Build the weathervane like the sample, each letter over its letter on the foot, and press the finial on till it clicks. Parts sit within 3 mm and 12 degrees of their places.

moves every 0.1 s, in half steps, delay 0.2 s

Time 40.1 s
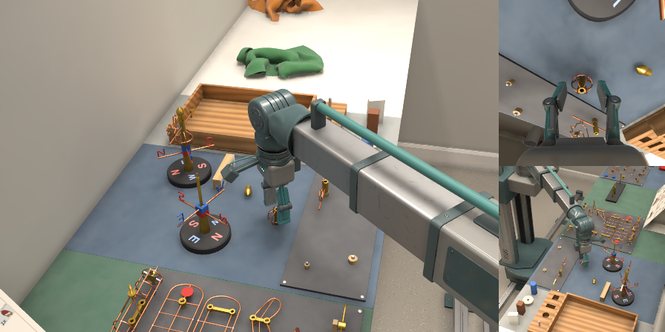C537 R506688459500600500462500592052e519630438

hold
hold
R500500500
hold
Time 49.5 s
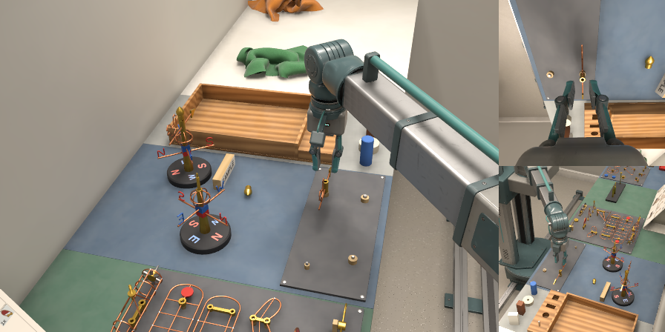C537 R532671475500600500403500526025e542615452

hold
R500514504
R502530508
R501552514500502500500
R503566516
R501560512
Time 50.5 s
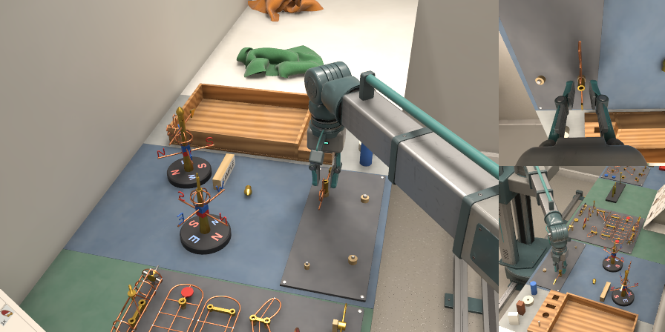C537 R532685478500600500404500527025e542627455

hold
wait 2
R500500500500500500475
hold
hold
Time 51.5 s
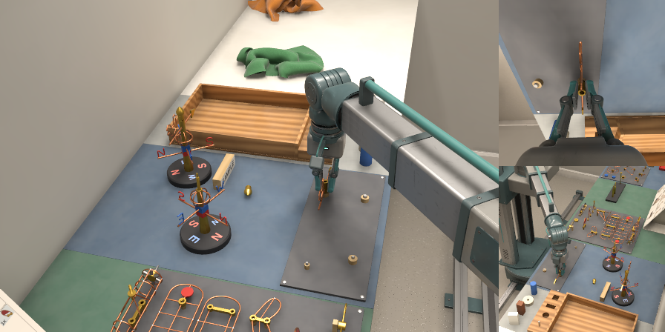C537 R533687478500600500404500527012e542629455

hold
R500488500
R500476500
R498462500500498500500
R490454497500492500500
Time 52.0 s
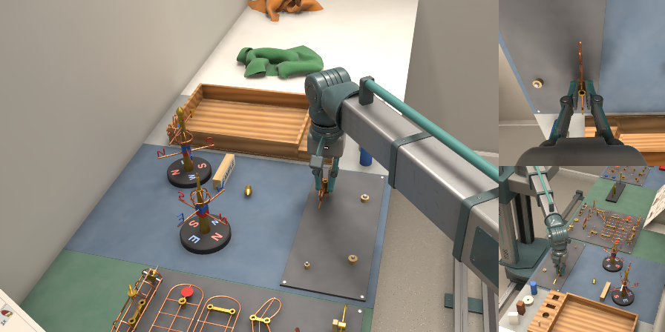C537 R533685478500600500404500527012e542627455

R469452488500472500500
R445452479500448500500
R420450470500426500500
R404448465500412500500
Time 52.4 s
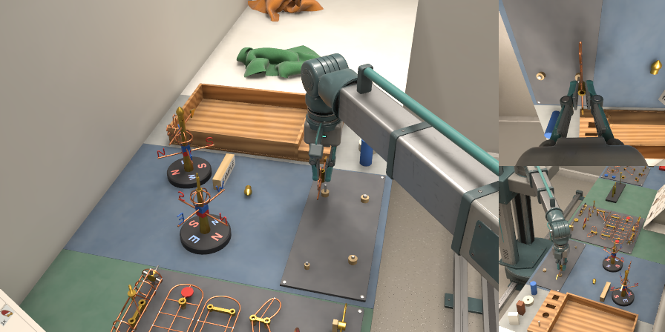C537 R528677476500600500401500512012e538620453

R396444462500404500500
R396442462500402500500
R396444462500400500500
R394444462498400500500
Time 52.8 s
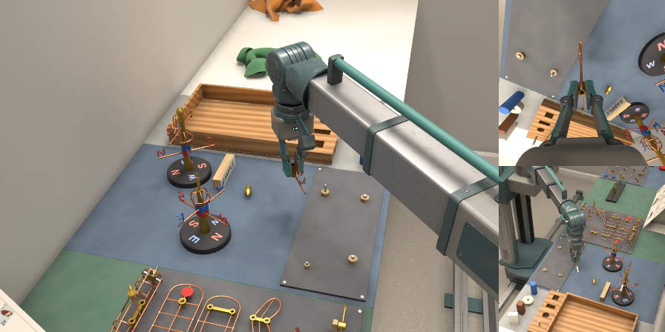C537 R511667470501600500409501458012e522612448

R394444462498400500500
R394442462498402502500
R394442462500402502500
R396444462500402502500
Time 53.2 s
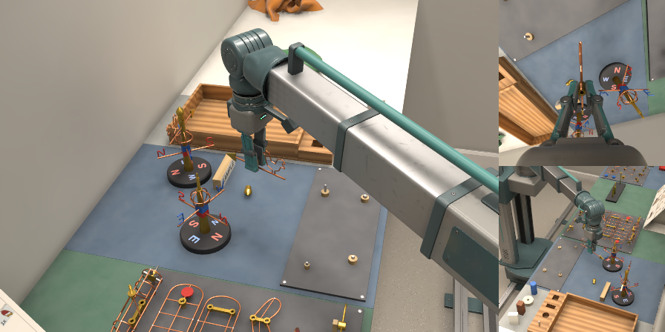C537 R492657463501600500450500413012e506603442

R398450462500404500500
R406458465500410500500
R425472472500430500500
R449486481500452500500
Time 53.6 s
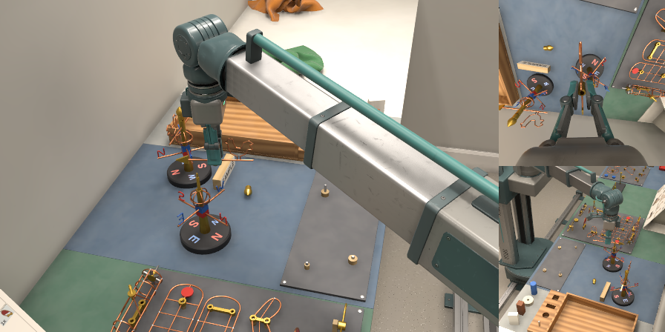C537 R474648456500600500507500400012e490595437

R474496491500474500500
hold
hold
hold
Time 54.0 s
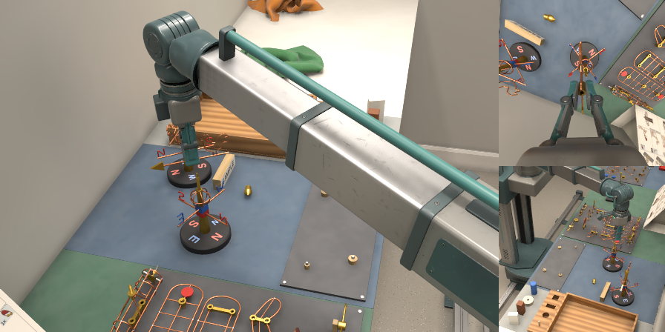C537 R467646453501600501528500404012e484593435

R500500500
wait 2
R502502498
R506504496
R508506496500500498500
R510506495
R510506495500500496500
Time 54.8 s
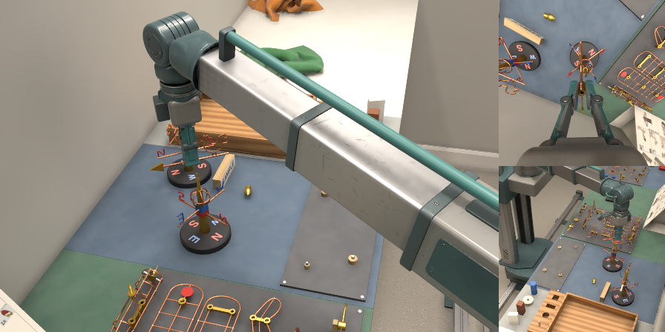C537 R468647453500600501528500404012e484594434

R510506495
R508508494
R504512496500502498500
R502514498
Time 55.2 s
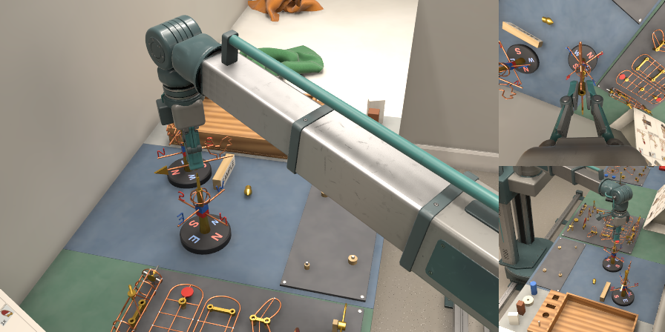C537 R470648452502600501528500404012e485595433

R500514500
R500512500
R500512500
R500514500
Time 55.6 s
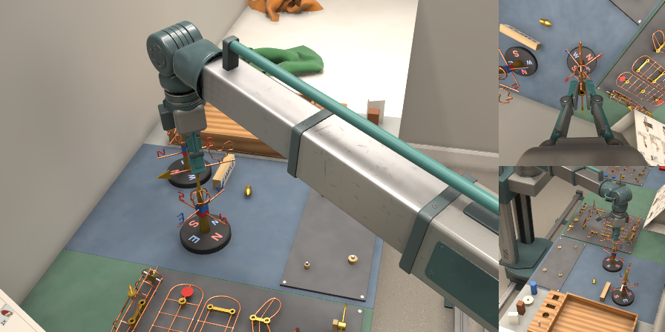C537 R470650452503600501528500404012e485597433

R502516500
R502514500
R502514500
R502518500
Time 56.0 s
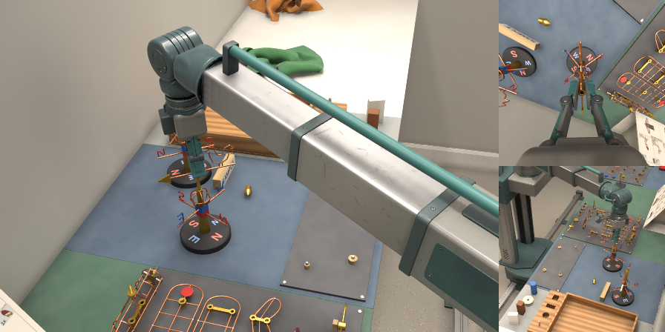C537 R470653452503600501528500404012e485599433

R502520500
R502516500
R502512500
R502514500
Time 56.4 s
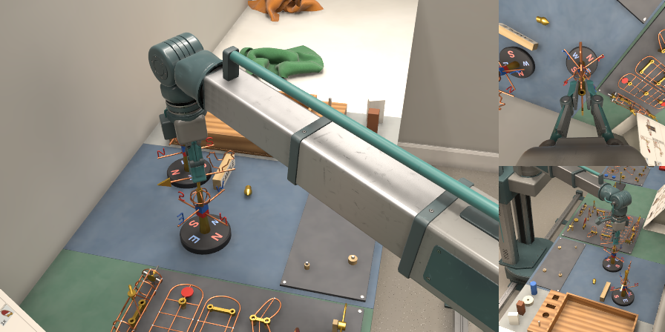C537 R470655452503600501528500404012e485602433

R504514500
R504514500
R504514500
R502512500
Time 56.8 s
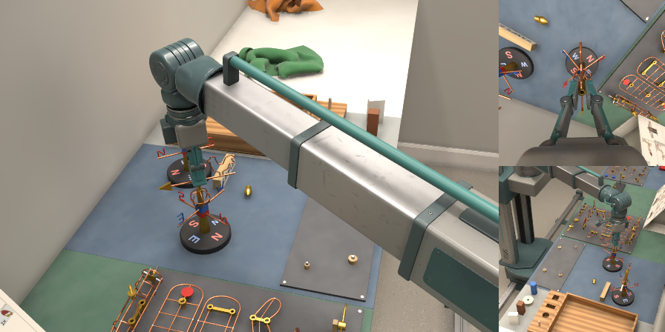C537 R470657452503600501528500404012e485603433

hold
hold
hold
R504500500500500500510
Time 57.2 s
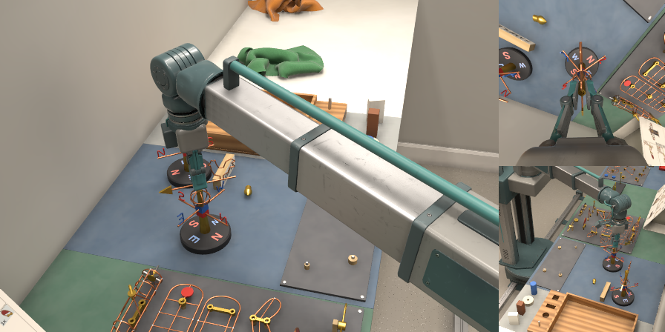C537 R470660452503600501528500404012e485605433

hold
hold
hold
hold
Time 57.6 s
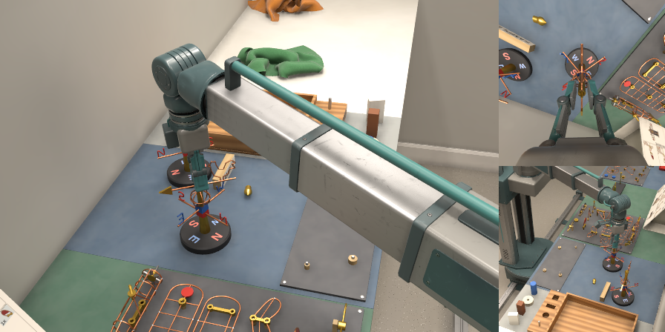C537 R470660452503600501527500404022e486605433

hold
R498484500
R498462500
R500422502
R506394508500496500507
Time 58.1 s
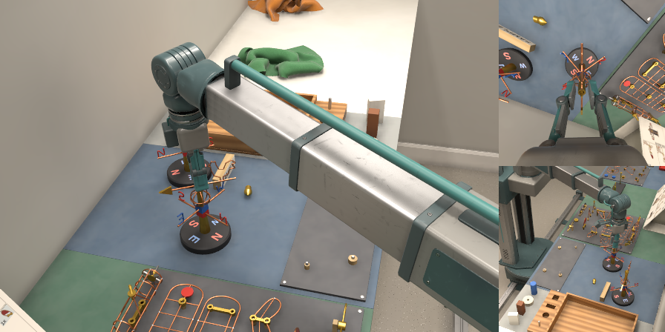C537 R470657452503600501528500404022e485603433

R522392531502488498500
R541416556502478498500
R560466583500460496500
R569518598502442494500
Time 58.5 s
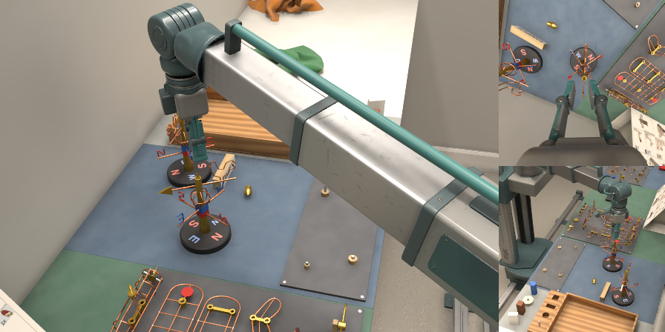C537 R473640456503600502533501406029e488588437

R559576587504424494500
R546616569506412492500
R535638550506406494500
R530646544508402494500
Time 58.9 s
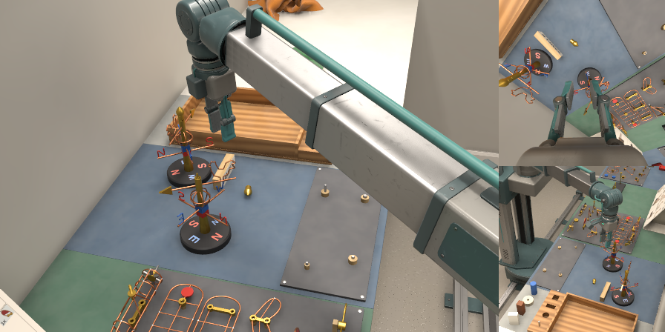C537 R483649472505600505569500427029e495596449

R530644542508406496500
R526634537508412496500
R520604529506430498500
R513572519506450498500
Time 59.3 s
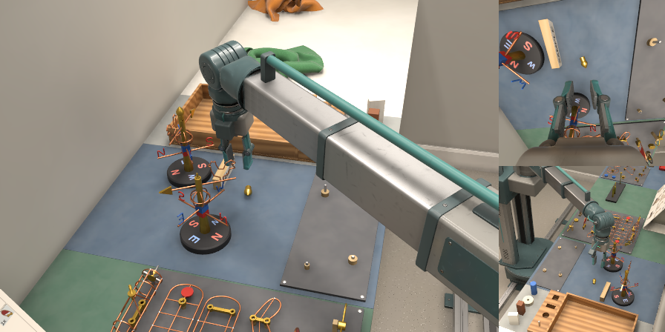C537 R488674479503599512597500476029e501618452

R507538510504472500500
hold
hold
hold
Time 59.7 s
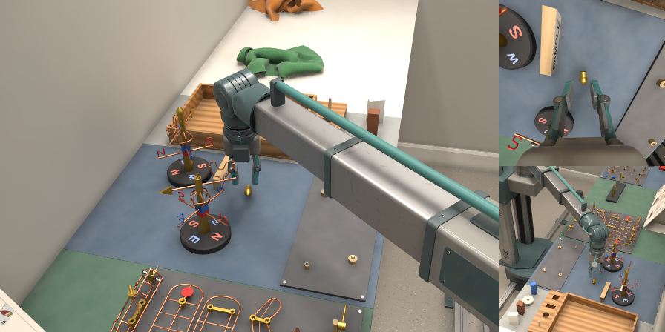C537 R490684482500599515600500499029e504627453

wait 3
R502514500
R504528500500502500500
R504538500
R502536500
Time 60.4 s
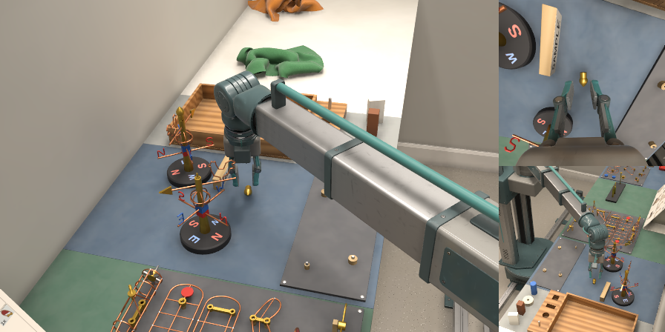C537 R490686482500599515600500499029e504629453

R500530500
R500524500
R500516500
hold
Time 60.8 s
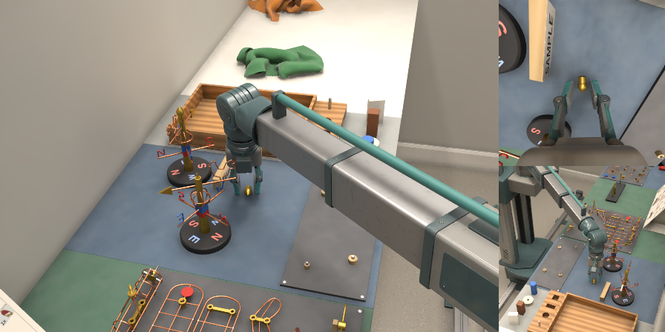C537 R491692482500599515600500498029e505634453

hold
hold
R500500500500500500471
hold
hold
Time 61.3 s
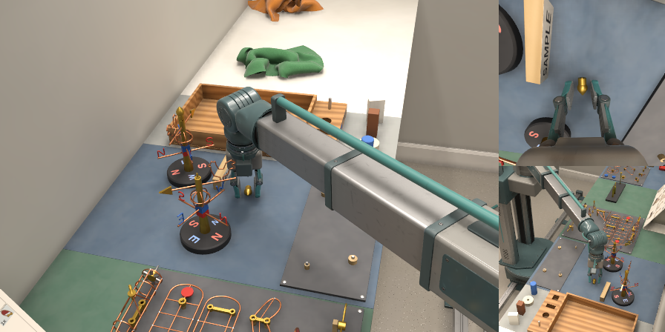C537 R491693482500599515600500498029e505634453

hold
hold
hold
hold
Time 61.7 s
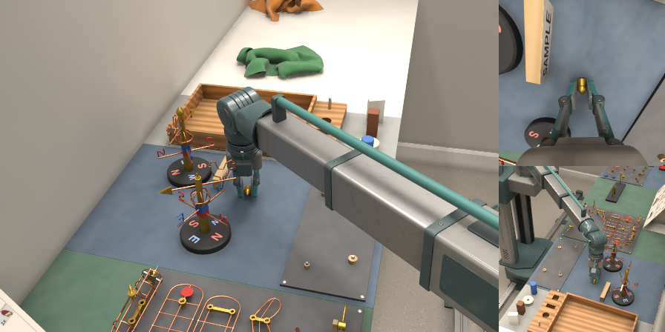C537 R491693482500599515600500498016e505634453

hold
R500484500
R500464498498502500500
R495430490486510499500
R489402479474520501500
R482380469458532506500
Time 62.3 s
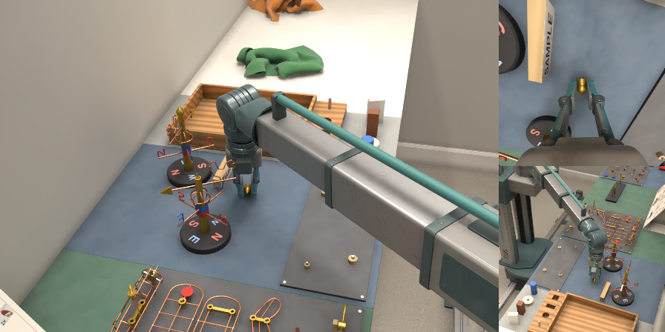C537 R491689482500599514600500498016e504629453

R478368461447540509500
R474362457441546515500
R472362454439548519500
R471368452437550525500
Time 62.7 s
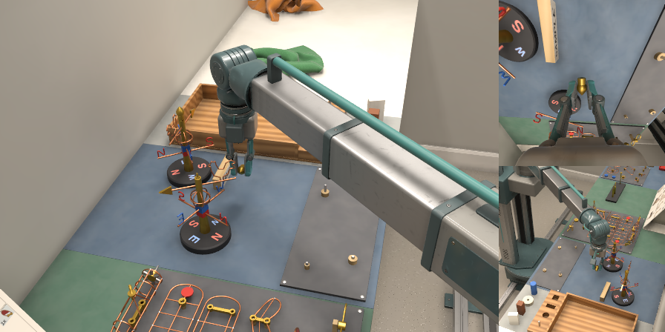C537 R488668476497599489598501478016e503610462

R467380448434552530500
R465408448436554539500
R465440448437556545500
R465478450441558551500
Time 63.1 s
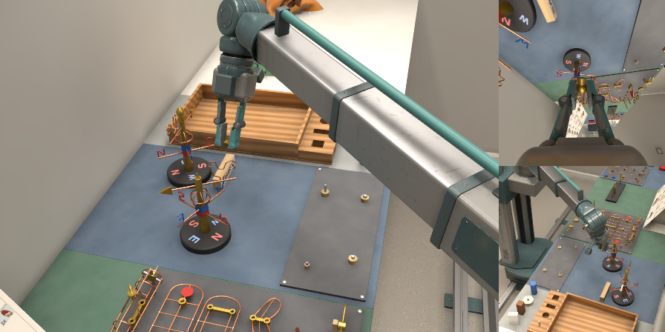C537 R482645467475587458586500449016e510599470

R465506452445558555500
R466528454453556558500
R470538460461552554500
R478534469472542545500
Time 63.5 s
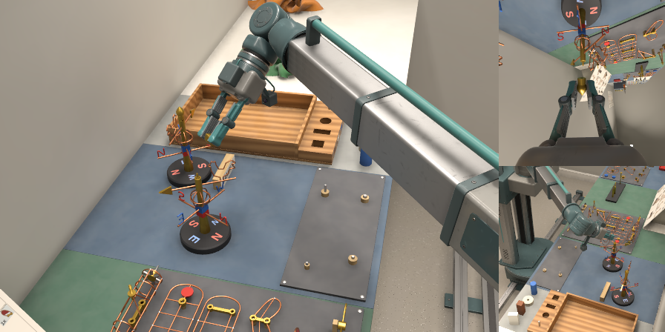C537 R476642458436556447564500423016e525614464

R485526479480530531500
R493514490491516518500
hold
hold
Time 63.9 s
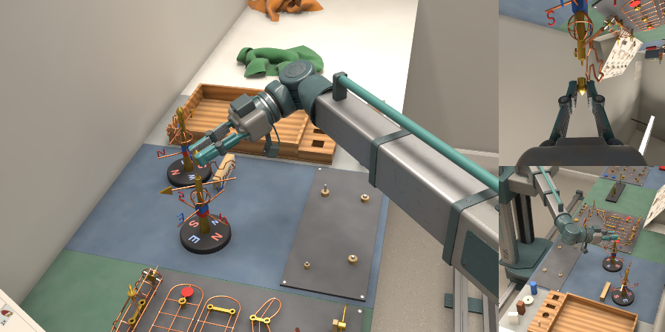C537 R472647453415531457545500411016e531628455

hold
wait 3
R500502500500504500500
R500506500500510500500
R500510498500516500500
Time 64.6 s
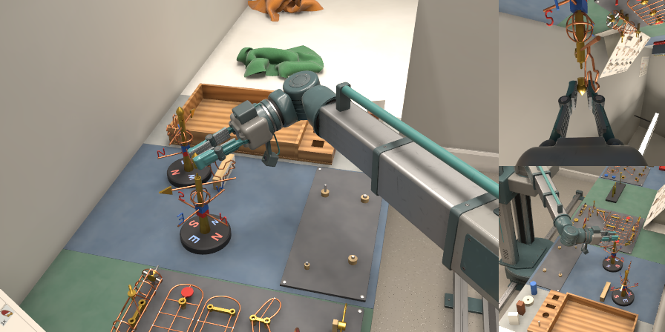C537 R472648453413528459543500410016e532630454

R500512498500518500500
R500512498500518500500
R500510498500518500500
R500510498502516500500
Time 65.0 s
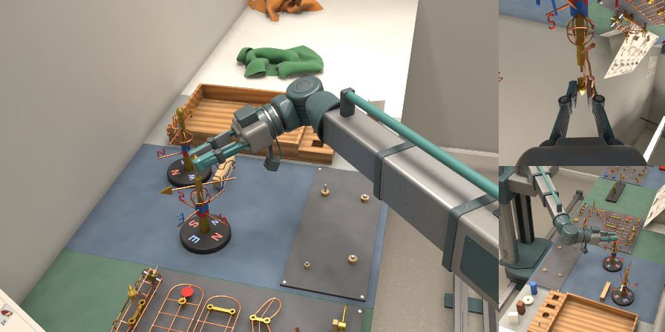C537 R472649453410527467534500406016e534632448

R500510500
R500508500
R500508500
R500510500
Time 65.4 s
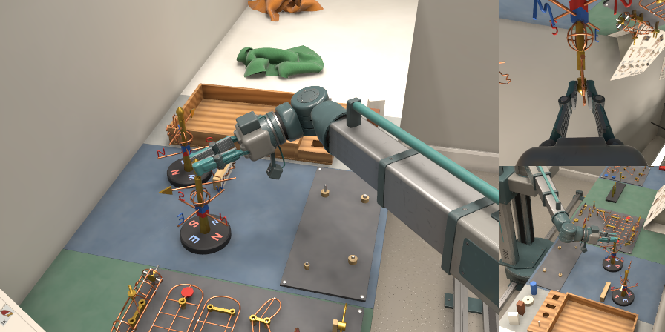C537 R472651452407528475527501404016e535633444

R500514500
R500500500500500500500
R500500500500500498500
hold
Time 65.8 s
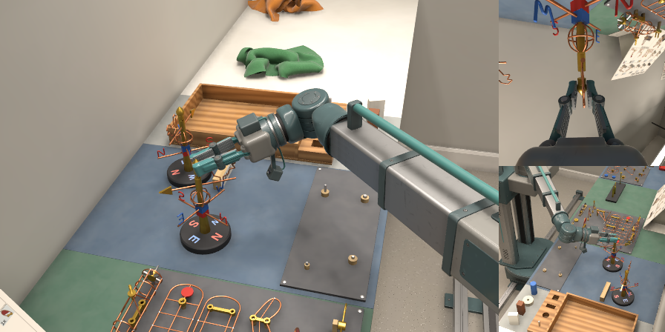C537 R472651452407526475526501404016e536634444

hold
hold
hold
hold
R500502500500500498500
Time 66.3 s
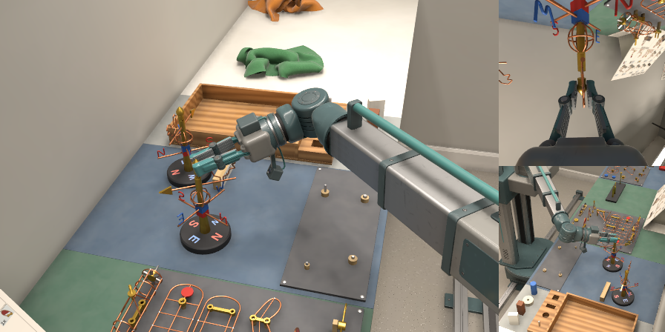C537 R472651452407527475526501404016e536634444

R500504500
R500508500
hold
R500512500
R500500500500500500500
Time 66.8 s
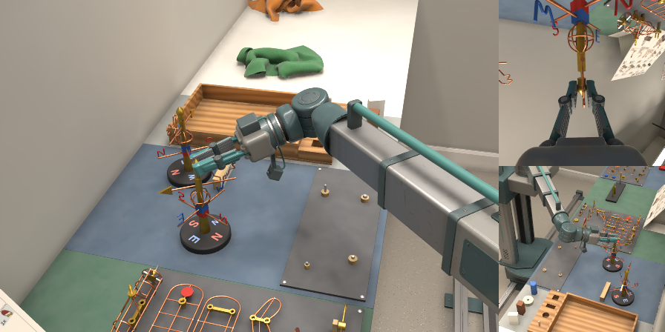C537 R472651452407527475526501403016e535634444

R500500500500500498500
hold
hold
hold
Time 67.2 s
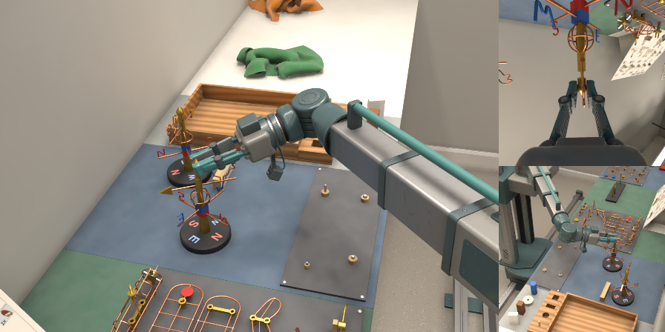C537 R472651452407527475526501403016e536633444

hold
hold
R500502500
R500504500
R500506500
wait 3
